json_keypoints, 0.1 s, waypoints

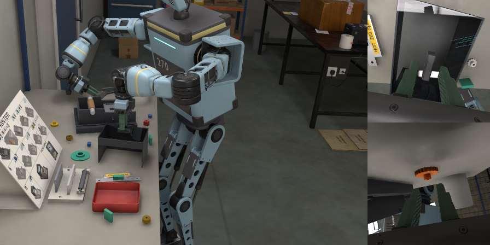R 264 -405 51, -73 44 -53, -51 -86 0, 26. L 398 144 155, -1 0 -100, -64 -77 0, 32. Base. Camera 1130 1573 959, -53 -73 -44, -83 56 7
{"right": {"points": [351.1, -457.3, 115.0, 275.6, -385.2, 51.5, 252.2, -424.3, 51.3]}, "left": {"points": [398.3, 143.7, 274.6, 381.1, 124.2, 154.6, 414.1, 164.4, 154.6]}, "base": [0.0, 0.0, 0.000]}

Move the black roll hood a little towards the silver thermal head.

{"right": {"points": [350.0, -457.0, 115.7, 274.8, -385.3, 51.5, 251.6, -424.5, 51.0]}, "left": {"points": [397.9, 144.1, 254.0, 380.7, 124.1, 134.0, 414.3, 163.9, 133.9]}, "base": [-0.2, 0.1, 0.000]}
